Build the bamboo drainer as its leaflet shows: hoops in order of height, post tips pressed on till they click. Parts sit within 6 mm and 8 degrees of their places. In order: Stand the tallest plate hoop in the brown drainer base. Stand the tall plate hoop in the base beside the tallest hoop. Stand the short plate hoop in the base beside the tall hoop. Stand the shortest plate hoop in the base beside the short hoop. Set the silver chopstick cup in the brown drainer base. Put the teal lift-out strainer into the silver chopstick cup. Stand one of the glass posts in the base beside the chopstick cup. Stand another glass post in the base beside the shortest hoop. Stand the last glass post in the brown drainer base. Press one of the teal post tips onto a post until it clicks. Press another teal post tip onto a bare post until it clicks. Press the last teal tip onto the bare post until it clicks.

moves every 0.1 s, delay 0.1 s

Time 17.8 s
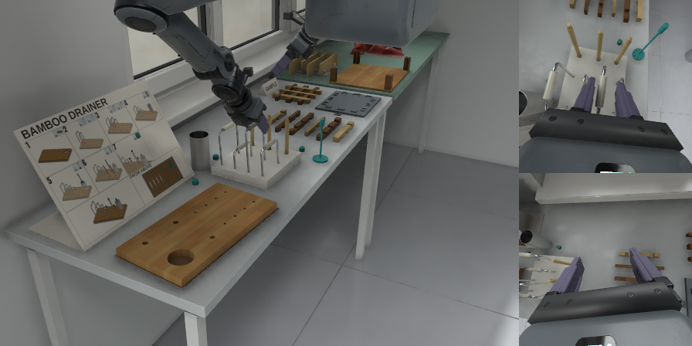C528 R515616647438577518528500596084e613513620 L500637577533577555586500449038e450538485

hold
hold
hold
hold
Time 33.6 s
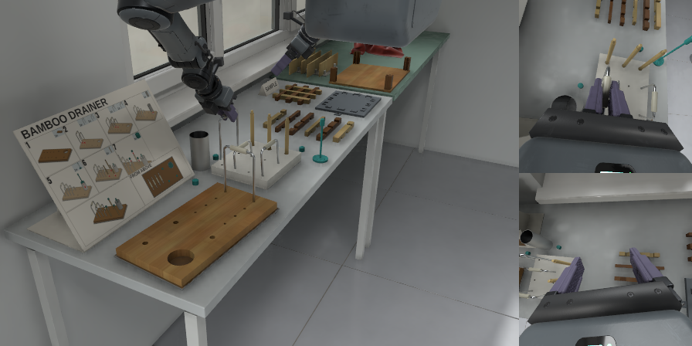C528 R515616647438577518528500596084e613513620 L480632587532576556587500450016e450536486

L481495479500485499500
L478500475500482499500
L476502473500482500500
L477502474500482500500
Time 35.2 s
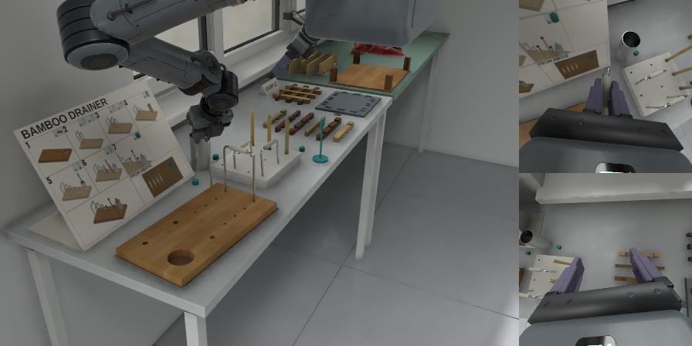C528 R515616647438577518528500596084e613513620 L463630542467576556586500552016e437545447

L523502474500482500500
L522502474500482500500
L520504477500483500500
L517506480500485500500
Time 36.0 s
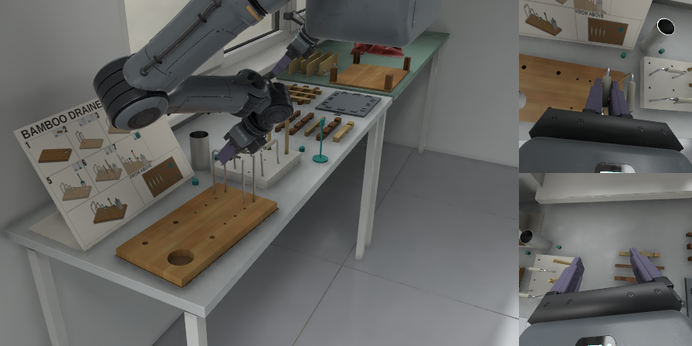C528 R515616647438577518528500596084e613513620 L479636525446576537556500583016e449566444

hold
hold
hold
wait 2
L501501500
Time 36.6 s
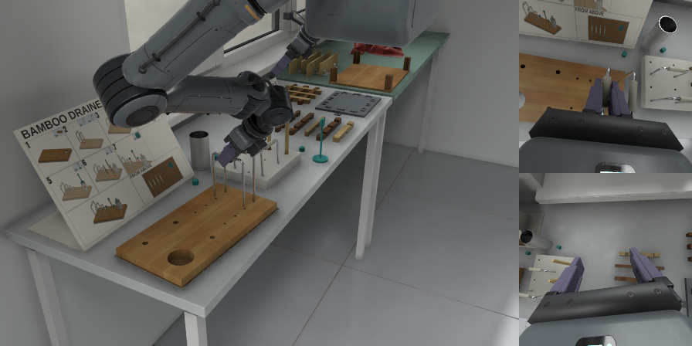C528 R515616647438577518528500596084e613513620 L479636525446576537556500583016e449566444

L502503501499499499500
L502504501
L501505500
L499504501
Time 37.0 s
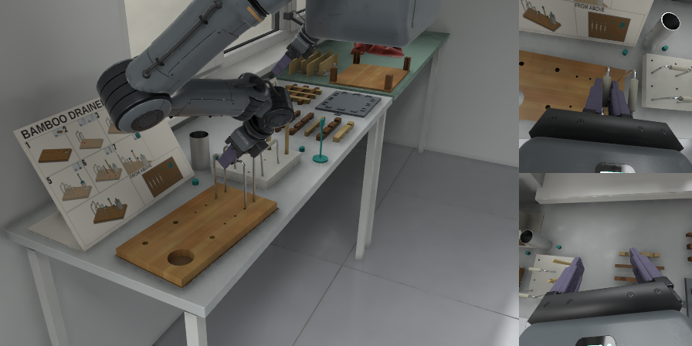C528 R515616647438577518528500596084e613513620 L479638525447577535555500583016e451568443

L499505500
L500505500
L500505500
L501505500
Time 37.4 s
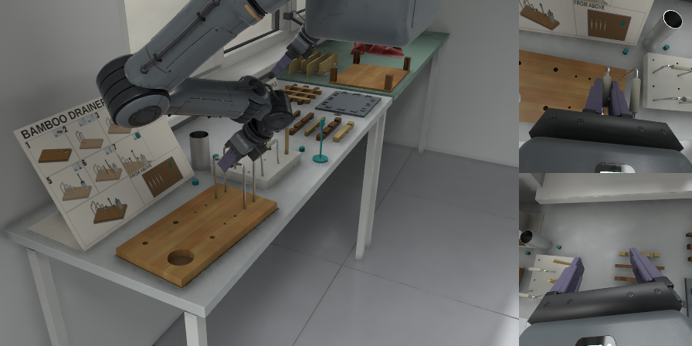C528 R515616647438577518528500596084e613513620 L479640525447577536555500583016e450567445

L501504500
L500504500
L500505499
L500504499
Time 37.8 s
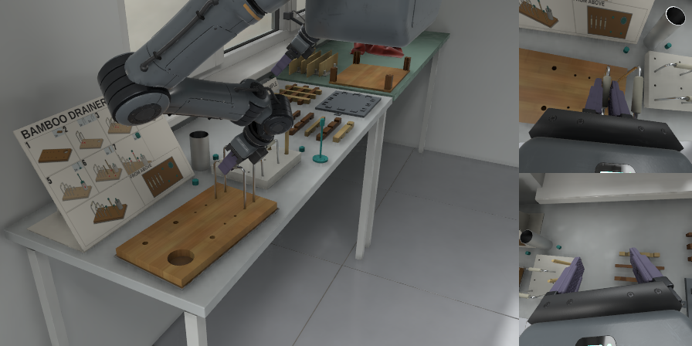C528 R515616647438577518528500596084e613513620 L479642525447577536555500583016e450566447

hold
hold
L500501501500500500510
L501500502500500500509
hold
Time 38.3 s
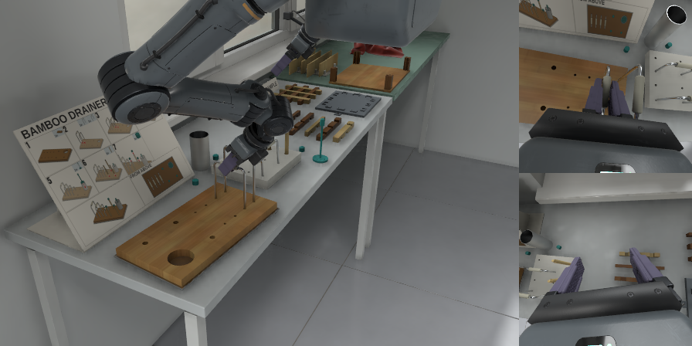C528 R515616647438577518528500596084e613513620 L479643525446577536555500583016e450566448

hold
hold
hold
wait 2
L506491496
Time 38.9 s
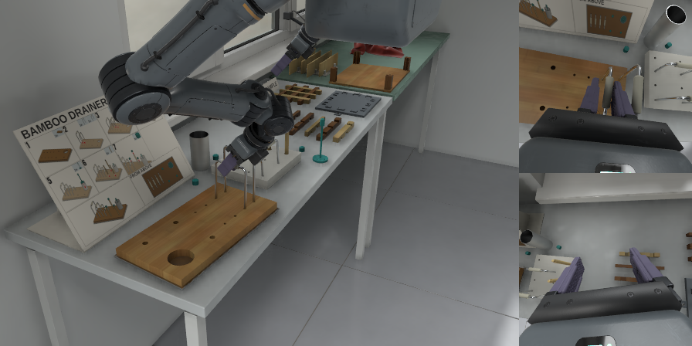C528 R515616647438577518528500596084e613513620 L480643525447577536555500583025e450566448

L513481492500500500513
L517474488500501500500
L518469490500502500500
L513472496500508501500
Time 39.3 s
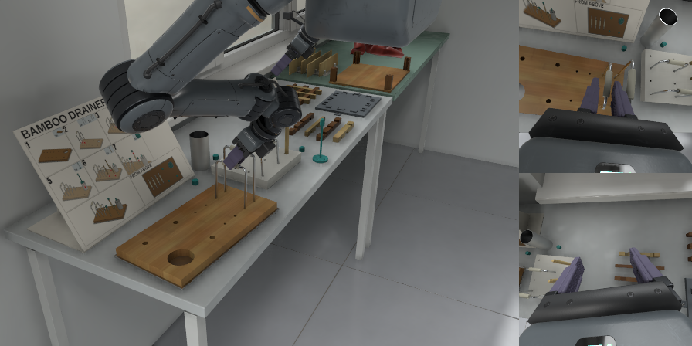C528 R515616647438577518528500596084e613513620 L485635522447577536556500583025e451569443

L509477503500515501500
L504478507500518500500
L503479509499518500500
L504483510499518500500
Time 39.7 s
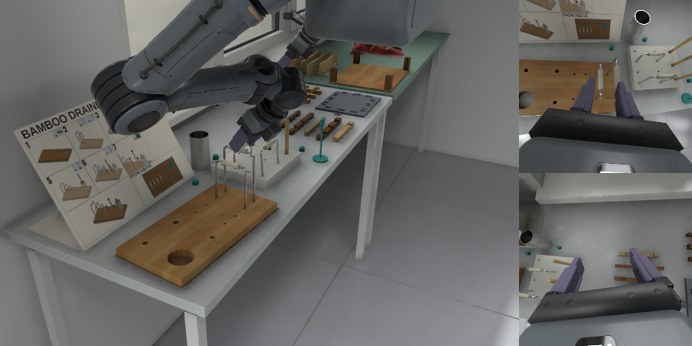C528 R514616647438577518528500596084e613513620 L489624523455577546571500570038e449566439

L506487512500518499500
L505491515500518500500
L505497516500518500500
L507503518500518499500
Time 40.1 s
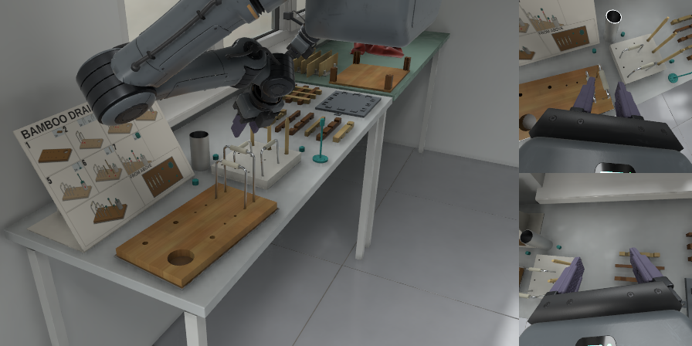C528 R515616647438577518528500596084e613513620 L491618528469577556588501548038e445561438

L506507519500518500500
L507509520500518500500e490472521
L507511520500518499500
L508512520500519499500
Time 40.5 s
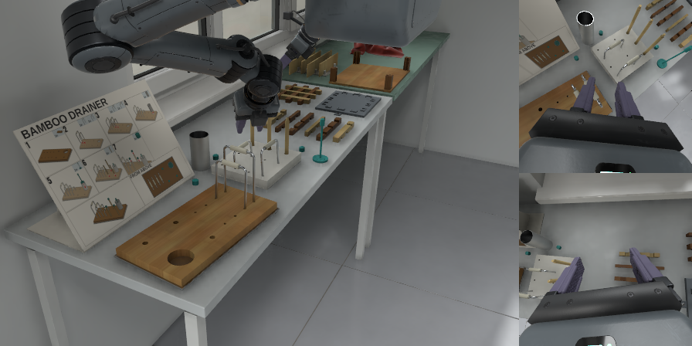C528 R515616647438577518528500596084e613513620 L494620537485577562598501522038e437545450

L508511520500519500500
L508511521500518499500
L508512520500518499500
L507511519500518500500
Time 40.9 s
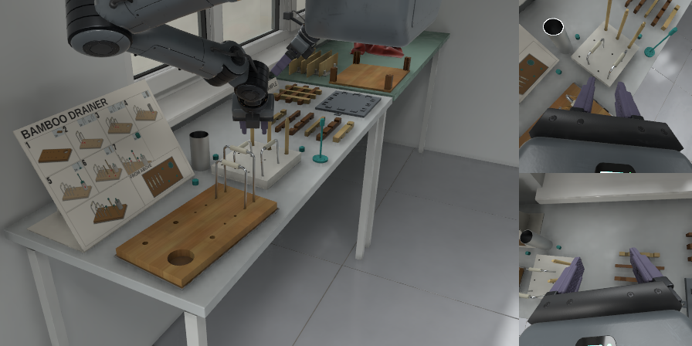C528 R515616647438577518528500596084e613513620 L497625546504577564600500494038e437541456

L507511519500518500500
L507511519499518500500
L508512518499518500500
L509515519500515499500
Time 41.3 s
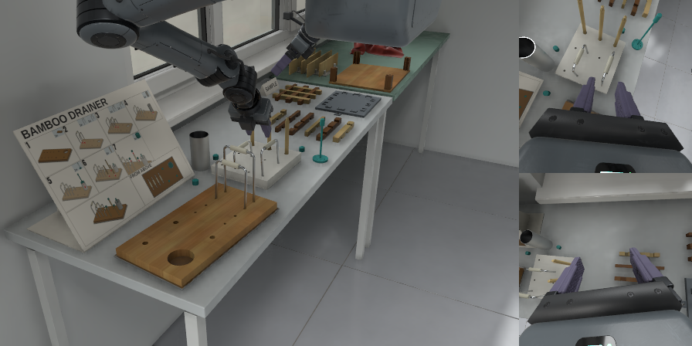C528 R515616647438577518528500596084e613513620 L501631554521578559594500466038e439539465

L509517518500512499500
L509517515500507500500
L506514512
L504509507
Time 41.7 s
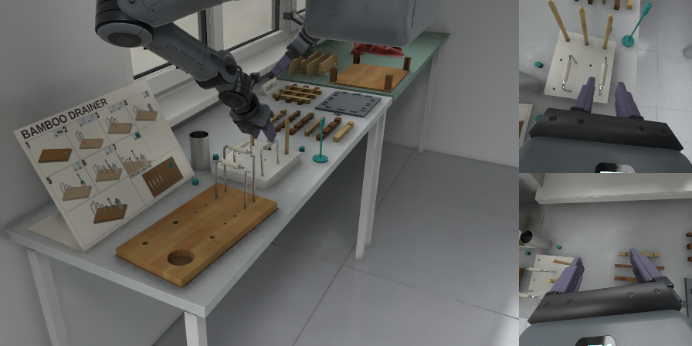C528 R515616647438577518528500596084e613513620 L504638563532577554586500449038e444542473

hold
hold
hold
hold
hold
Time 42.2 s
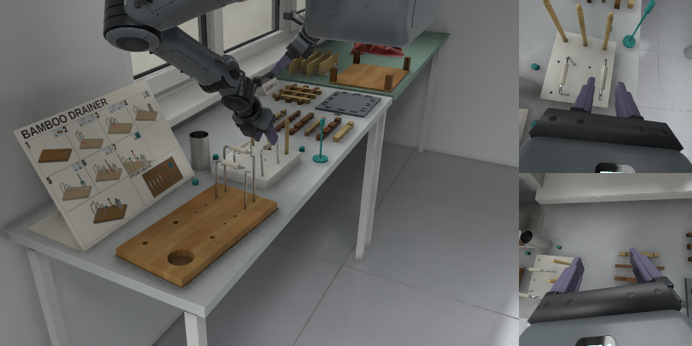C528 R515616647438577518528500596084e613513620 L505640564532577554586500449038e446544475

hold
L502506504
L505513509
L507516512
L507517513
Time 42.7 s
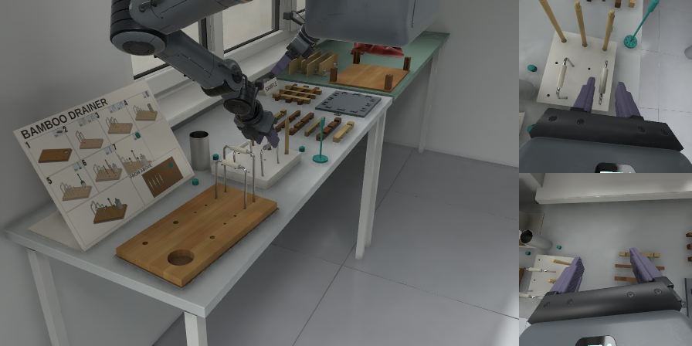C528 R515616647438577518528500596084e613513620 L507644567532577554586500449038e448546477

L506515510
L505511507
L503506503
L500502501
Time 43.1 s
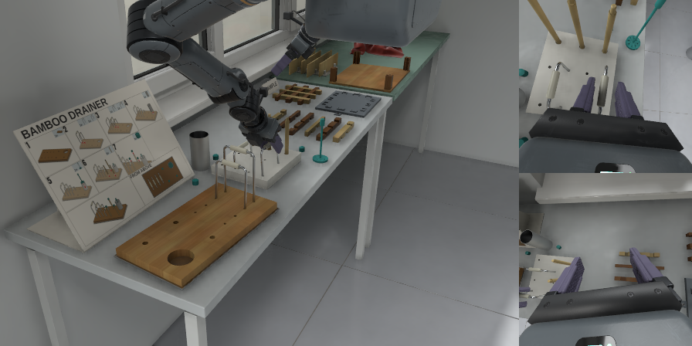C528 R515616647438577518528500596084e613513620 L509650571532577554586500449038e454551481

hold
L500500500500500500462
hold
hold
hold
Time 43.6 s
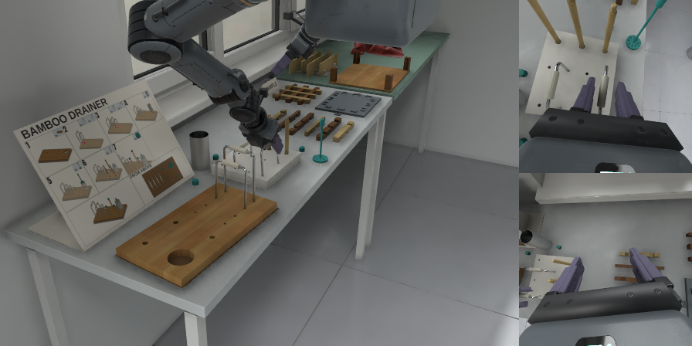C528 R515616647438577518528500596084e613513620 L509650571532577554586500449038e454551481

hold
hold
hold
hold
L500488500
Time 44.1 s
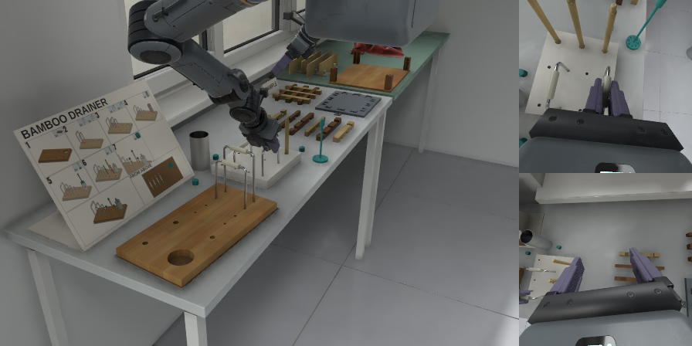C528 R515616647438577518528500596084e613513620 L509650571532577554586500449016e454551481

L500476500
L499469499
L501467495500499500500
L504470484500494500500
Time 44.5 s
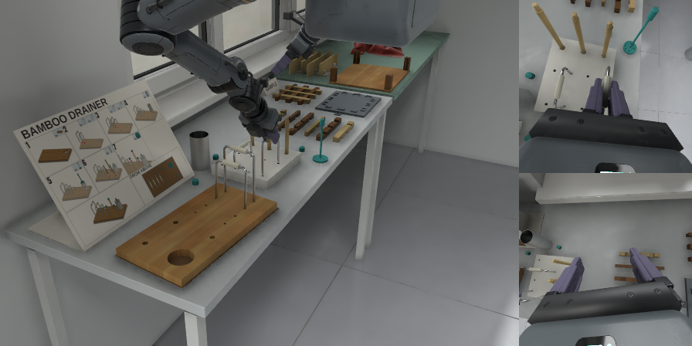C528 R515616647438577518528500596084e613513620 L509641571532577555586500449016e450546480

L505474473500489500500e484489482
L507476463500485500500
L508478457500483500500
L507478456500482500500
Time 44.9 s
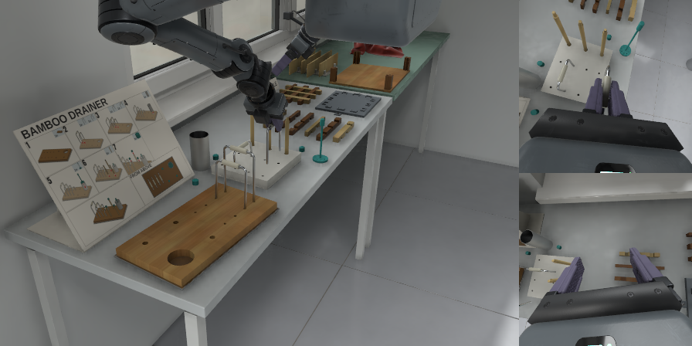C528 R514616647438577518528500596084e613513620 L511629560523578559593500463016e443541473

L503478457500481500500
L495478461500481500500
L487479465500482500500
L478479470500482500500
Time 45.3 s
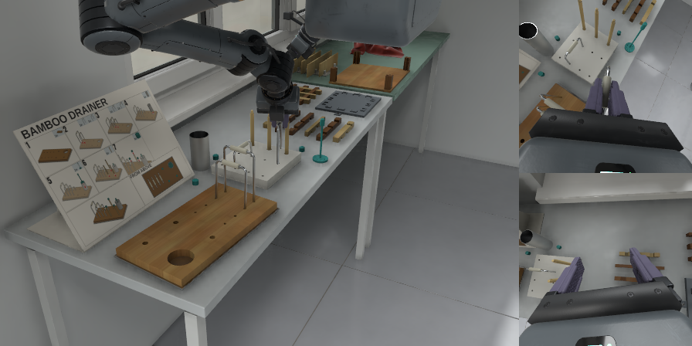C528 R515616647438577518528500596084e613513620 L512618541506577563600500491016e439542461

L471479474500481500500
L463479479499481500500
L457480483499481500500
L454486485500481501500e499500492
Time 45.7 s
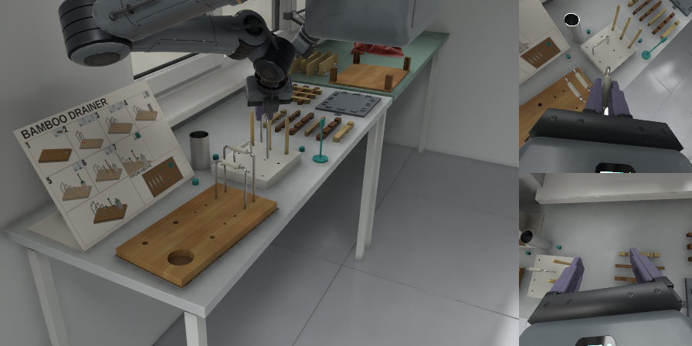C528 R515616647438577518528500596084e613513620 L500608528489577562598499519016e437544449

L456494487500481501500e498489505
L462504489499481501500e497484519
L469515490499481500500e501485527
L477528491499480500500e505491537
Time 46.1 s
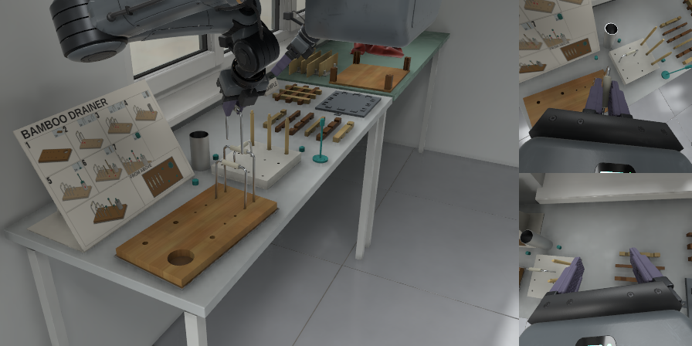C528 R514616647438577518528500596084e613513620 L483604522471577557589499546016e435540449

L483539492499480500500e512488552
L489547494499481501500e520490564
L491551494499482501500e527502557
L494550495499483500500e526517535
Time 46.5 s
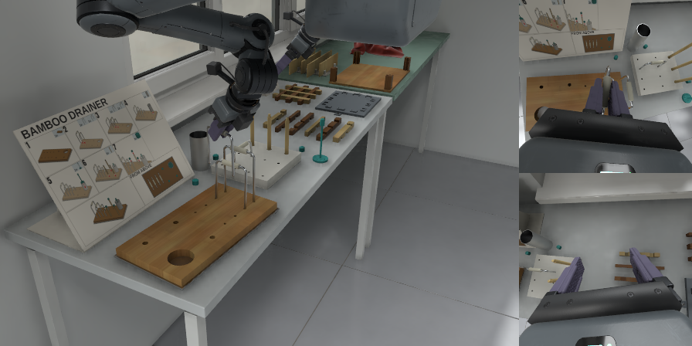C528 R514616647438577518528500596084e613513620 L475620518456577546572499569016e440536470

L496545495499485500500e521527516
L499535496499491500500e513522505
L500524499
L499512499
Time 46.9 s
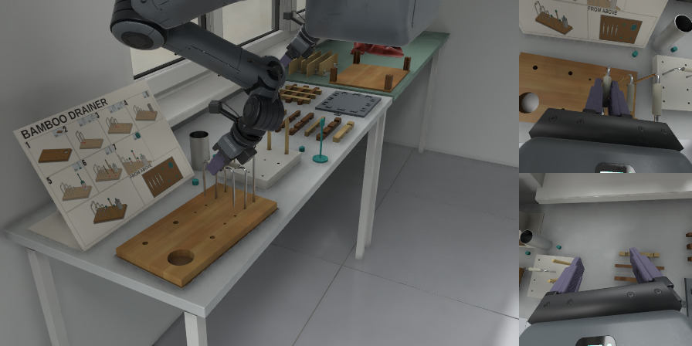C528 R515616647438577518528500596084e613513620 L473640517447577535556500583016e449545479

hold
hold
hold
hold
